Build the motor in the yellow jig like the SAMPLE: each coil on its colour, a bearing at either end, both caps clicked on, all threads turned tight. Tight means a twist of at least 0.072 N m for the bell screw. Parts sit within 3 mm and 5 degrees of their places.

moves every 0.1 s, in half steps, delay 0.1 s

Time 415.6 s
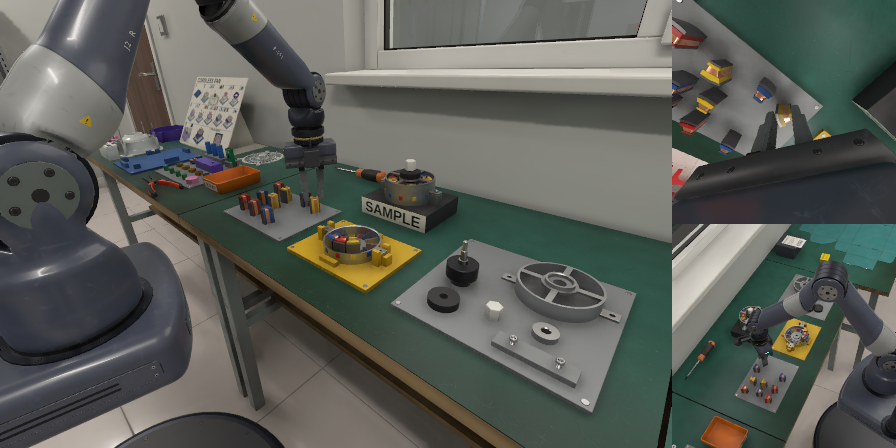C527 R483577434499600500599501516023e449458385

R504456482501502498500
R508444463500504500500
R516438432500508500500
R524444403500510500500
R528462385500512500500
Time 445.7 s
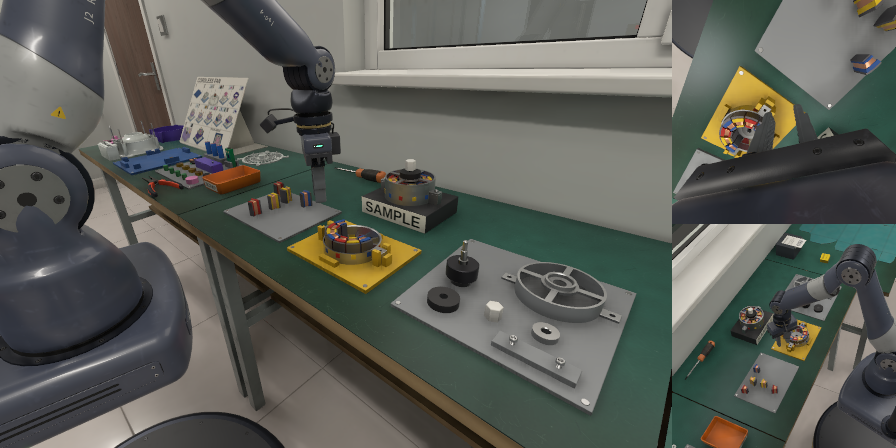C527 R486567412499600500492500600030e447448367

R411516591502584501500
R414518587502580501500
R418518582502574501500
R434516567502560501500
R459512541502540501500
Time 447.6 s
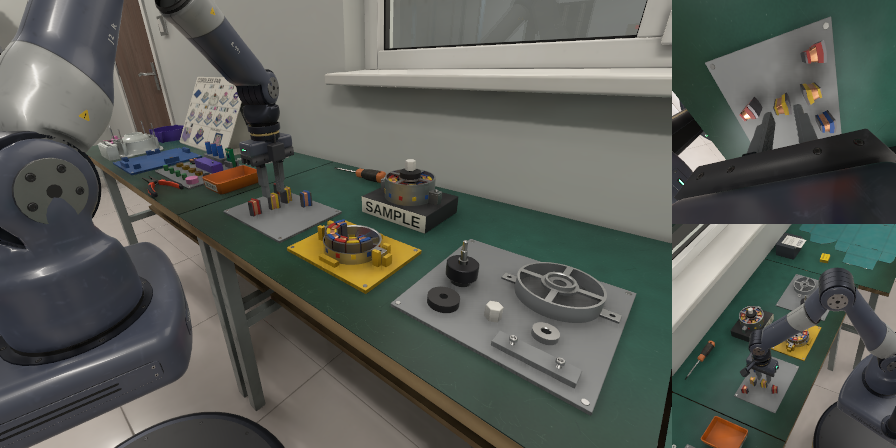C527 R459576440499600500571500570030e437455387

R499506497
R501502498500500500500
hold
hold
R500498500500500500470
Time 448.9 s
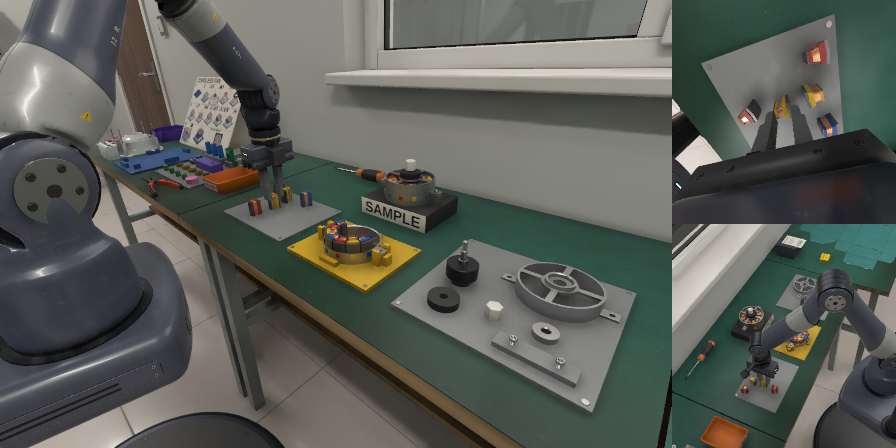C527 R459577440499600500571501570023e437456388

R501476496
R513460487500494500500
R528448473500486500500
R552440450500474500500
R573444432500464500500
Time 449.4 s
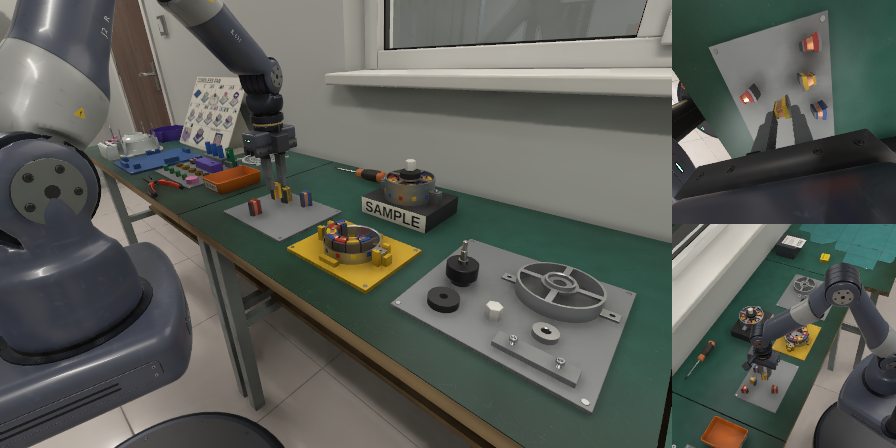C527 R465567435499600500564500577023e437450379

R591454416500456500500
R598466408498452499500
R598486408498452499500
R600504407498450499500
R593520415500454500500
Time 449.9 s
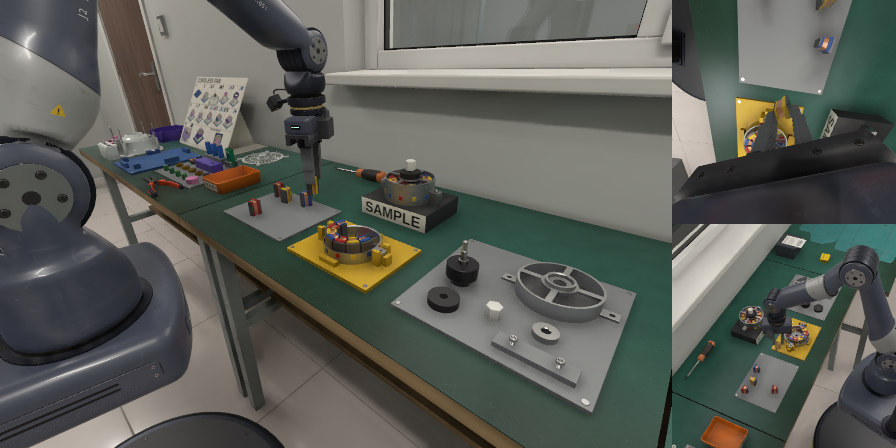C527 R488560414499600500529500596023e443446367

R582526424501458498500
R558522446499470497500
R537518464498480499500
R518510483
hold
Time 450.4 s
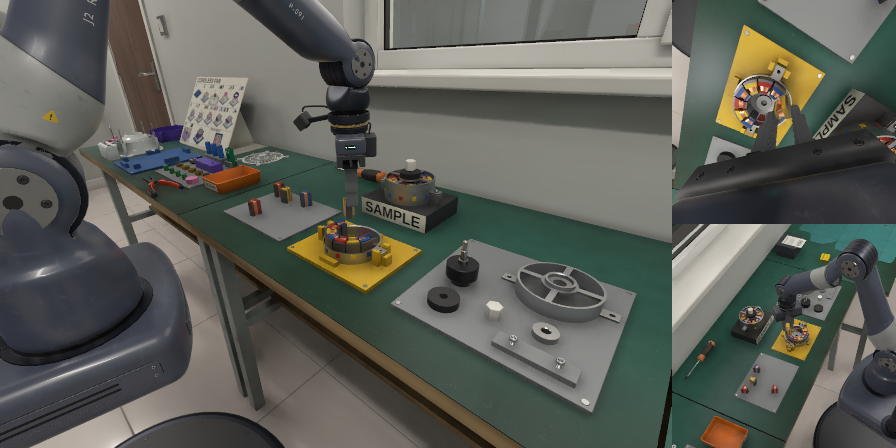C527 R504566398499600500500500600023e454449363

R500498500501500498500
hold
hold
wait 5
R498508499
R499516497
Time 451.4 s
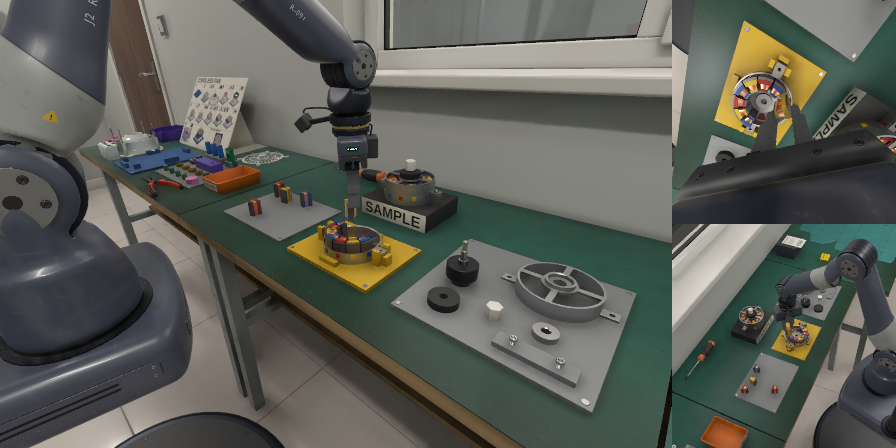C527 R505566398500600500500500600023e454449363

R499524497
R499528497
R498532499
R500530500
R501522498
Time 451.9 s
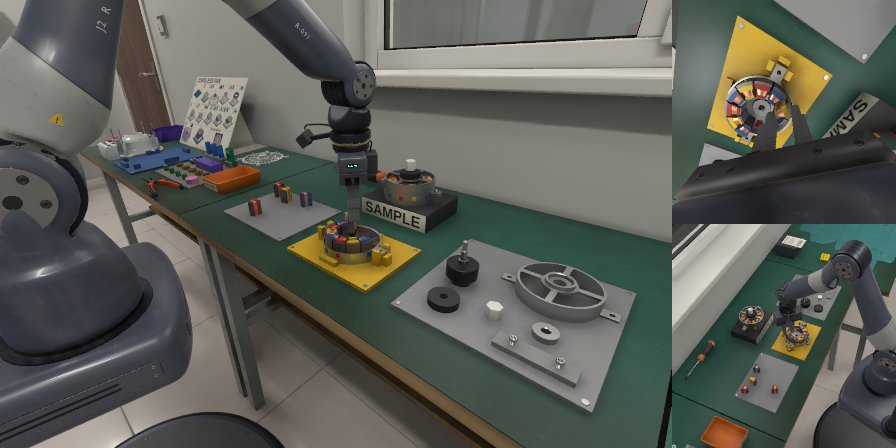C527 R504573398500600500500500600023e457451365

R501512498
R499504497
R498502499
hold
hold
R499500497499500502510
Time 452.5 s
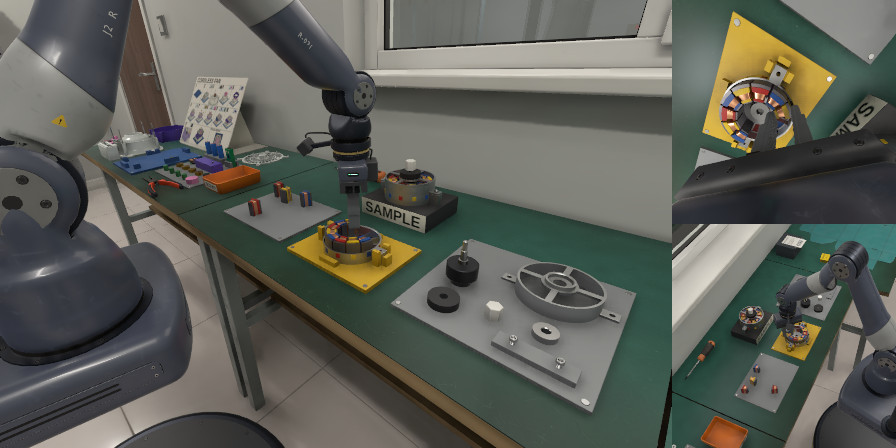C527 R504576398500600500500500600023e459453366

R499500497499500502507
hold
R500498500
R500488500
R500472500
R493458502501502498500
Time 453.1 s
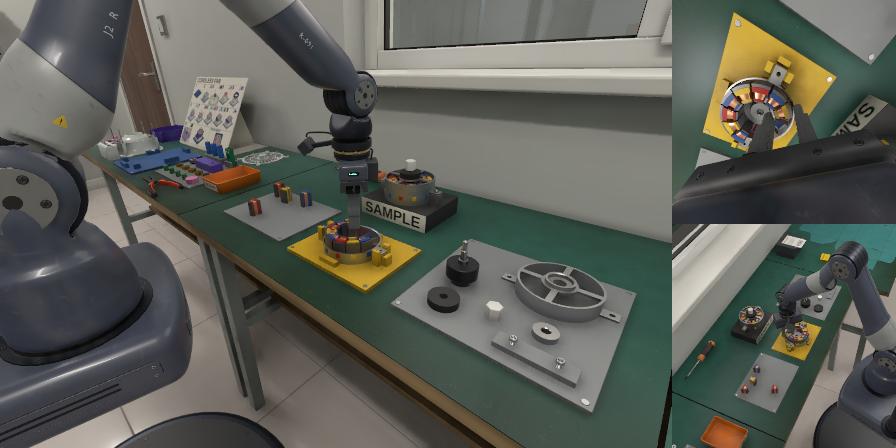C527 R504575398499600500500500600030e459453366

R483452507501504498500
R465464518500510500500
R443482534500516500500
R423494548500522500500
R405498557500528500500
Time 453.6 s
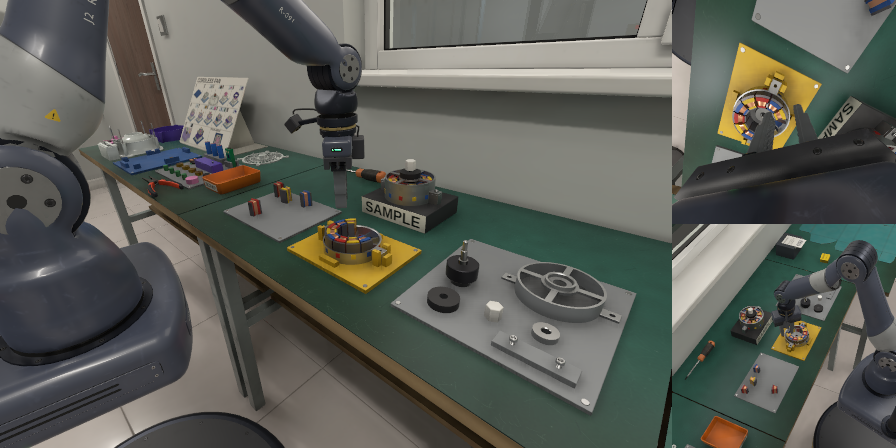C527 R495566404500600500510500600030e448447366

R398500561502530501500
R395504562502530501500
R395508562501530503500
R395514562501530503500
R400518560500530500500
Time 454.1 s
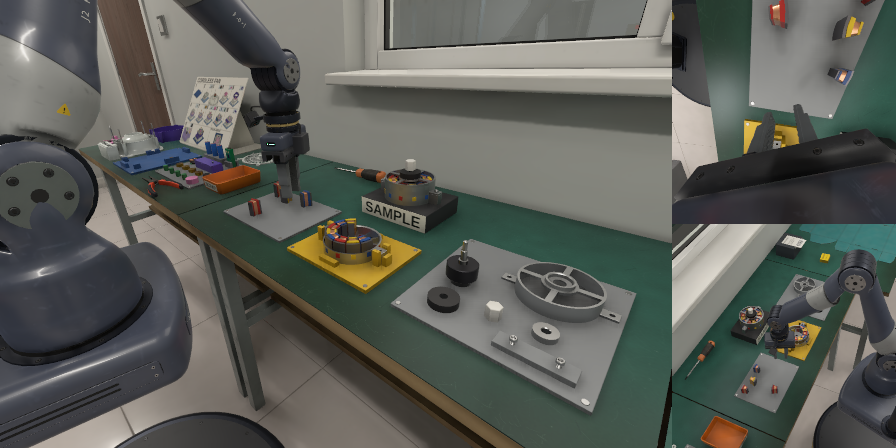C527 R468567421499600500537501593030e437447373

R411522553500526500500
R432518541502520501500
R458514526501512503500
R479508512501506503500
R491502503
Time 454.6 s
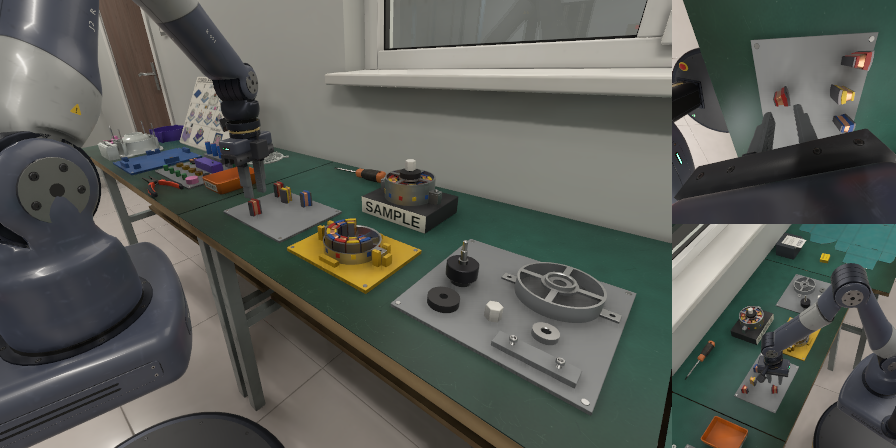C527 R450572433499600499554501584030e431450381

hold
hold
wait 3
R503500499
hold
hold
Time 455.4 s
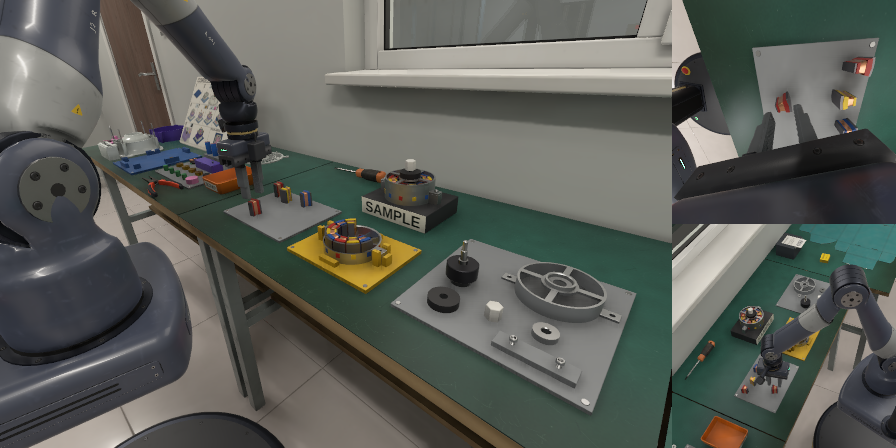C527 R449572433499600500554501584030e431450381

hold
R501508496
R501518496
R501522498
R500516500
R499510497
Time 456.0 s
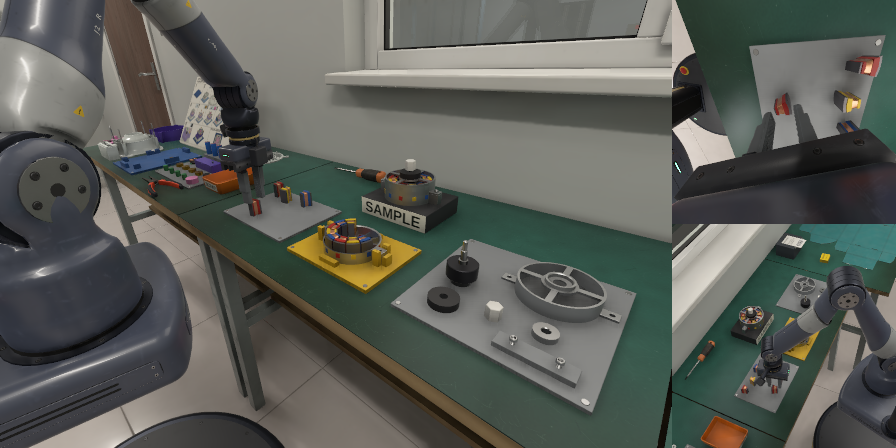C527 R449576433499600500554501584030e432451383

hold
R501500498
R501500498500500500470
hold
hold
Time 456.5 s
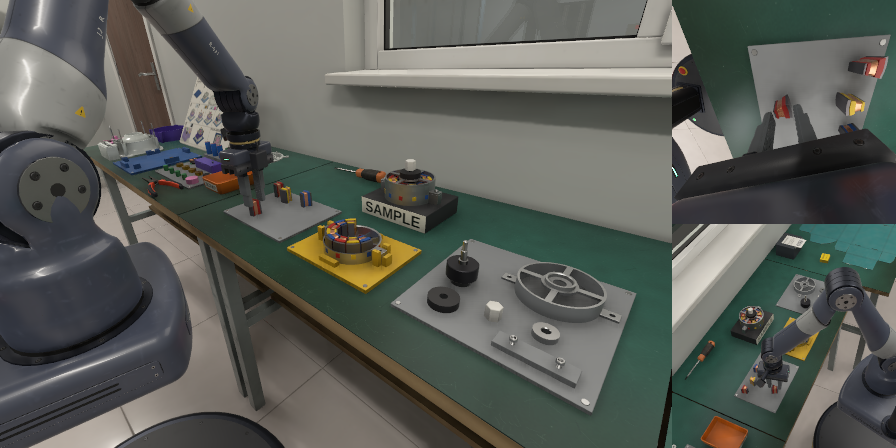C527 R449577433499600499554501584025e432452384

hold
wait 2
R501488498
R503472497
R511454491
R525442483
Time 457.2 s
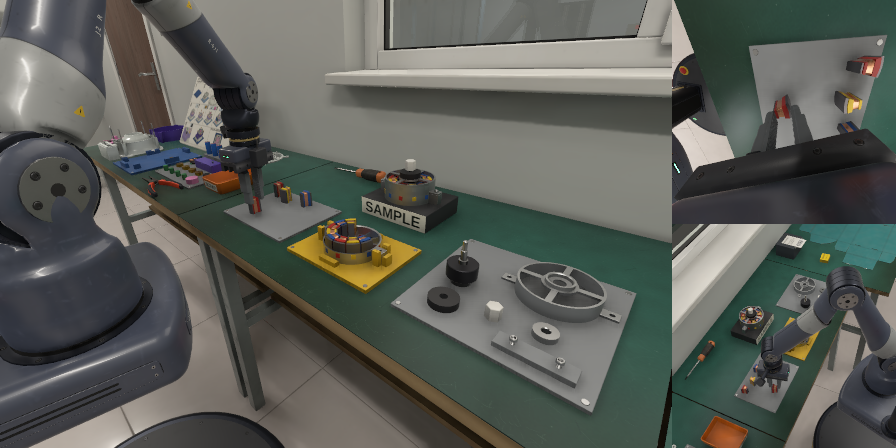C527 R450574433499600499554501584023e431449380

R551436468
R574442455
R593458442500498500500
R606476434
R614494430499498497500
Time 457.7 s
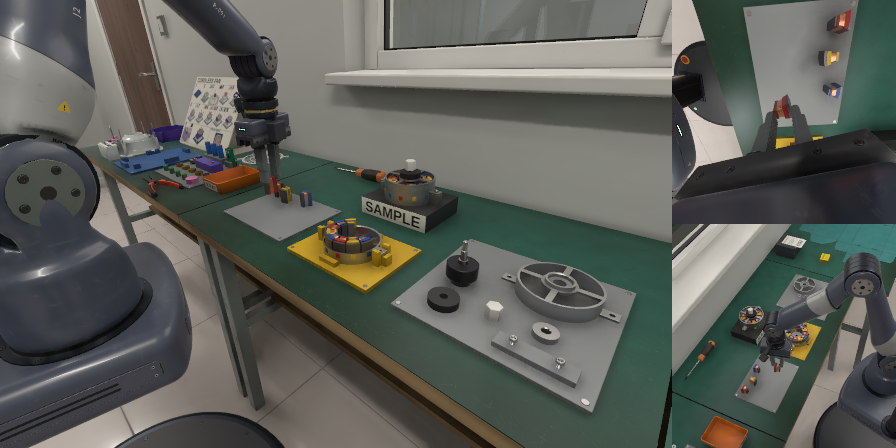C527 R465560424499600500553501585023e434444369

R616506431499498497500
R614514430
R611518432500498500500
R600520438500496500500
R585518448
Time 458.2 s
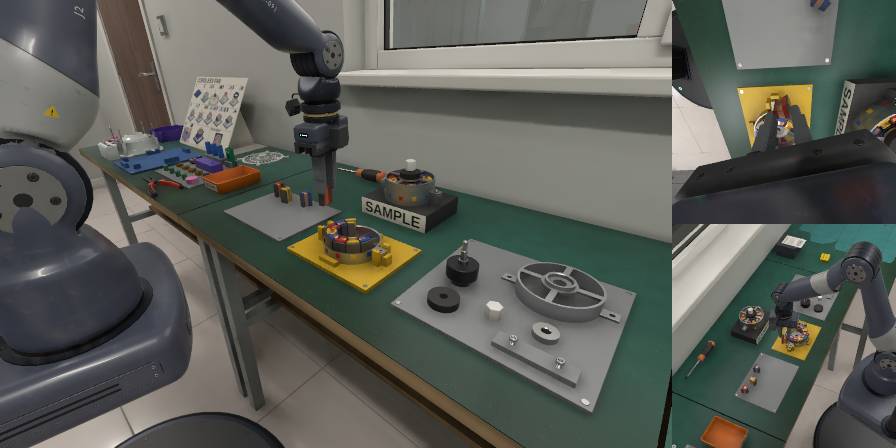C527 R495562405499600500552500586023e448446363

R559514463
R537510478
R516504490
hold
hold
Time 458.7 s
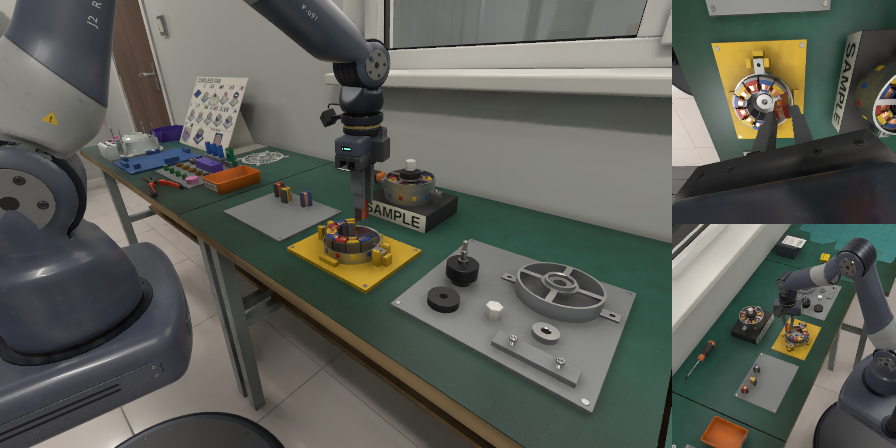C527 R509565396499600500551500586023e456450362

hold
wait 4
R498508499
R498516499
R499524497
R501528498500500500500
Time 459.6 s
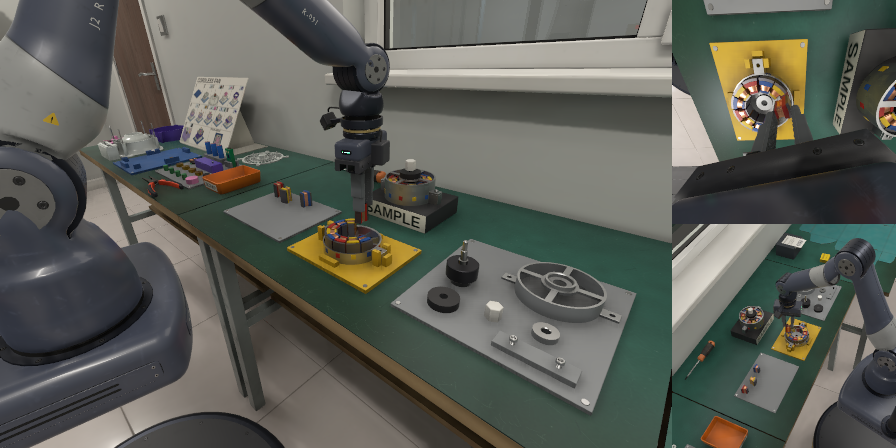C527 R509567396499600500551501586023e457451363

R501532498
R500530500
R498520499
R498512499
R499506497
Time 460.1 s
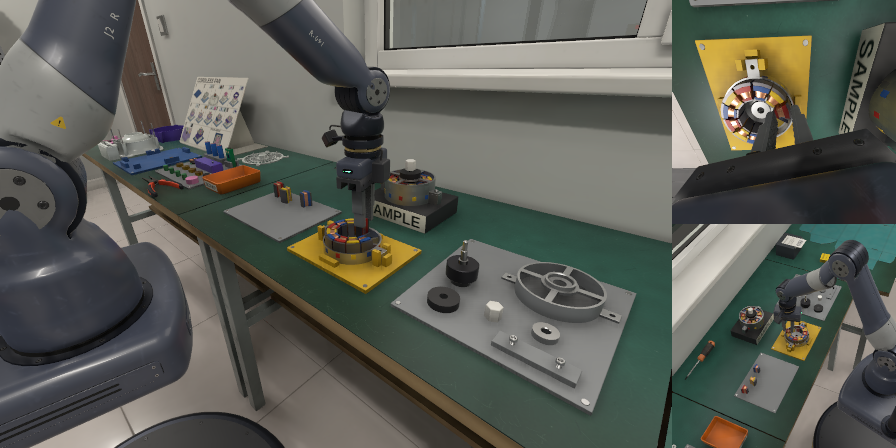C527 R509575396499600500551501586023e461454365

hold
hold
R499500497500500500510
R499500497500500500507
hold
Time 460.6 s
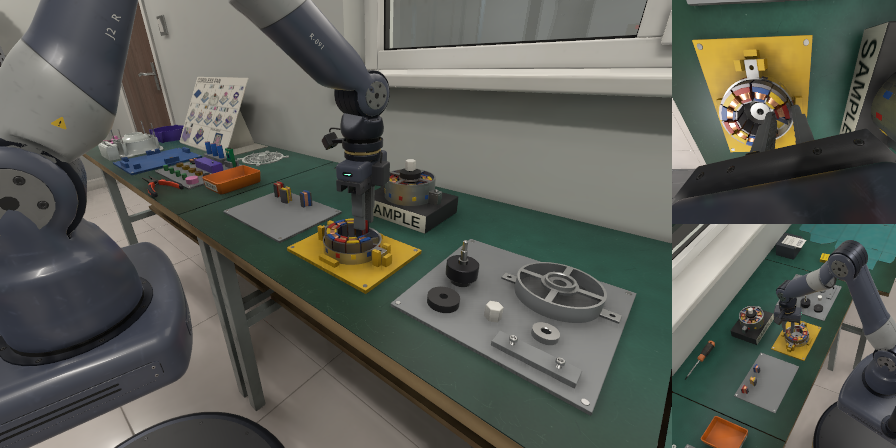C527 R509576396499600500551501586033e461454365

hold
R500488500
R500472500
R494458504500502500500
R486456516500504500500
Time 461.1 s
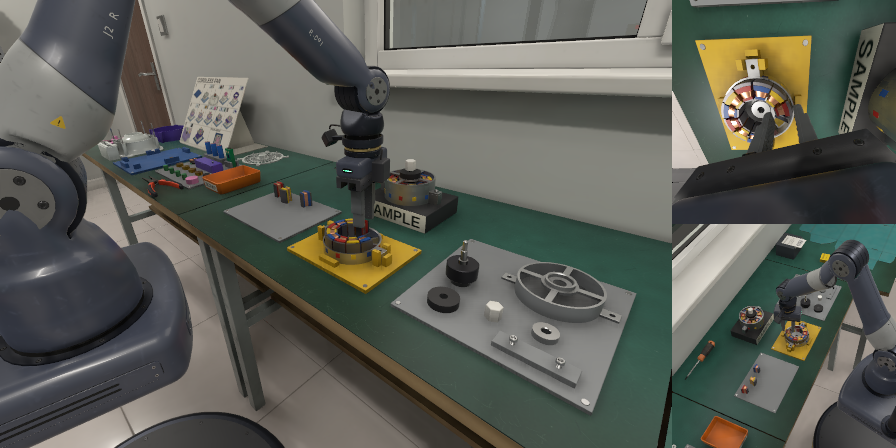C527 R509573396499600500551501586030e460453365

R473466537500508500500
R457484560500514500500
R444496580500518500500
R434500592500520500500
R430504597500522500500
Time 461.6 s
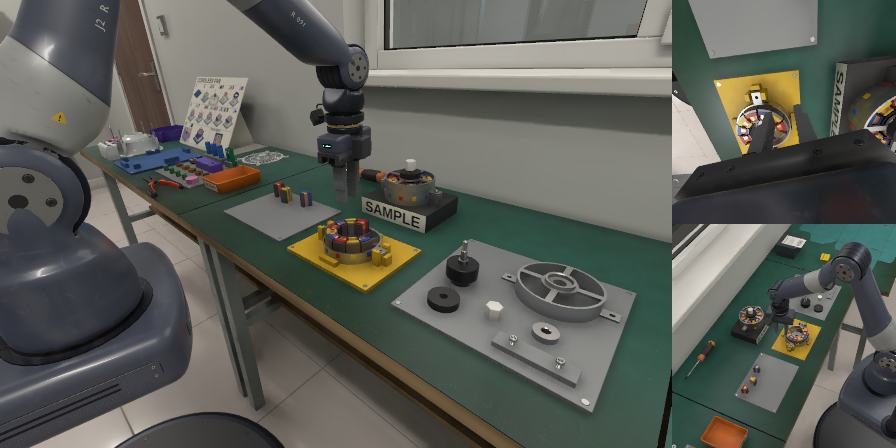C527 R499567412499600500561501580030e452451371

R430512597500522500500
R433518594502522501500
R438520587503520499500
R450518570503516499500
R467514544502510501500
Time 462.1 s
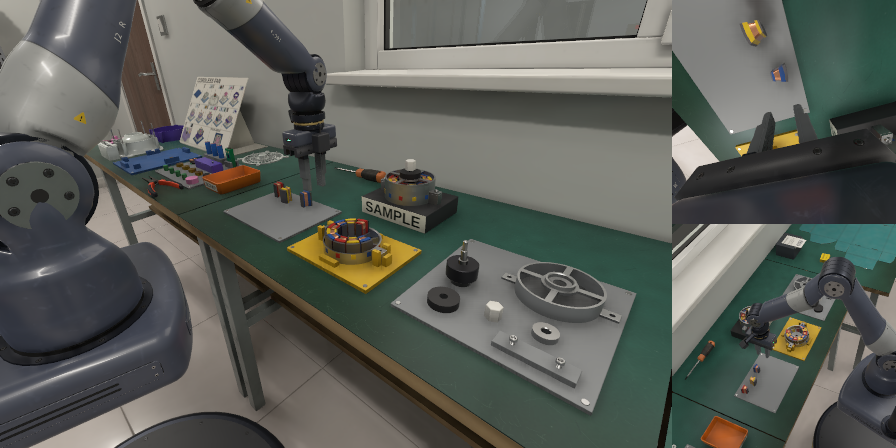C527 R483570435500600499574501567030e447456382

R484508522
R495502509502502501500
hold
R499498497500500500500
hold
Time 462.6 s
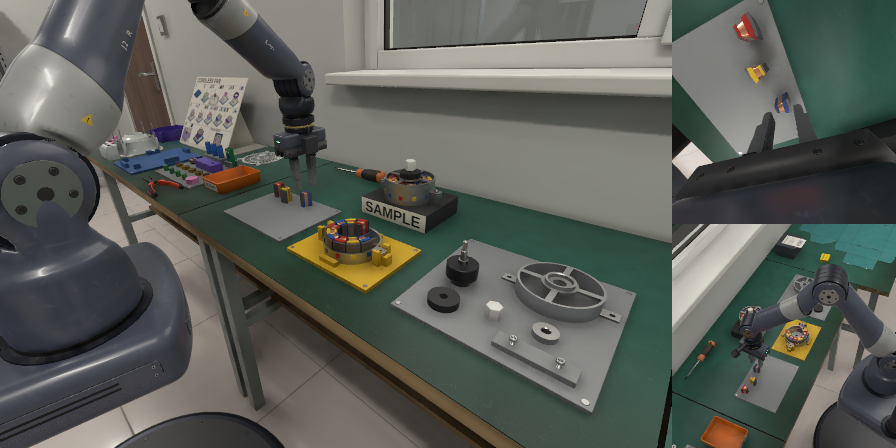C527 R478572442499600500577501563030e445458387

hold
hold
R501500496
hold
R501498496
hold
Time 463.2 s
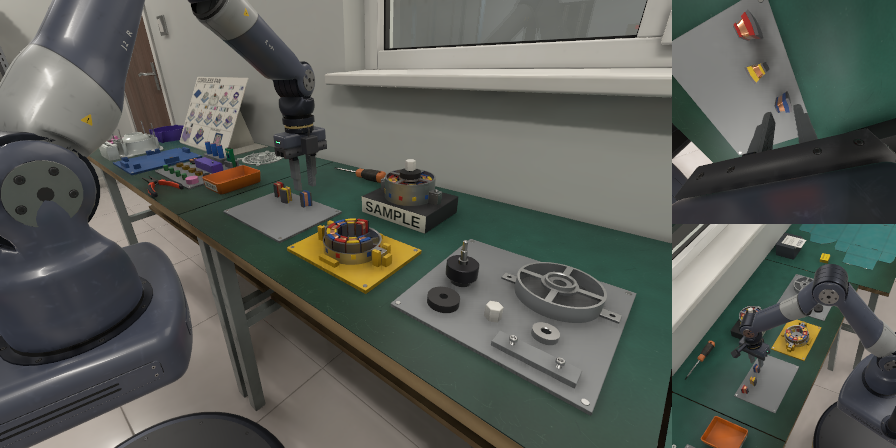C527 R478573442499600500577501563030e445458387

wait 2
R501508498
R501518498
R501522498
R499518497
R499508497
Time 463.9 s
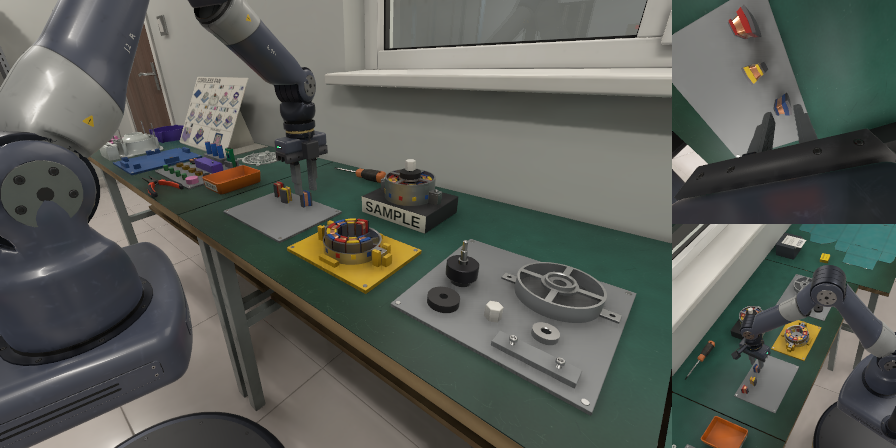C527 R478576442499600499577501563030e446460388

R501504498
hold
R501500498500500500470
R499498497
hold
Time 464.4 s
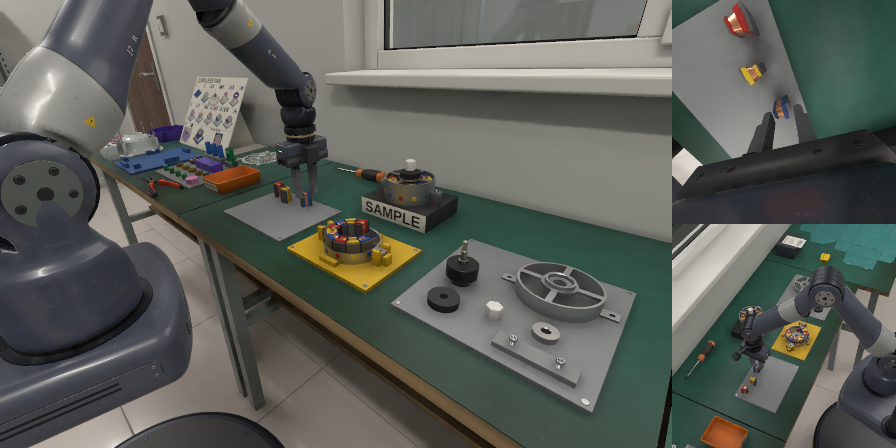C527 R478577442499600500577501563028e447460389

hold
hold
hold
R501488498
R501476496
R509460486502502501500
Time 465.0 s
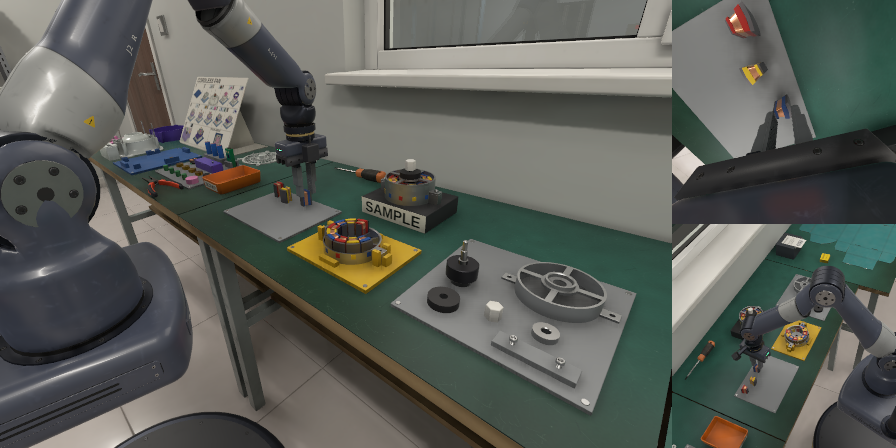C527 R478575441499600499577501563023e446459388

R518446470
R538440443500506500500
R554444419498508499500
R566454402498510499500
R573468394500510500500
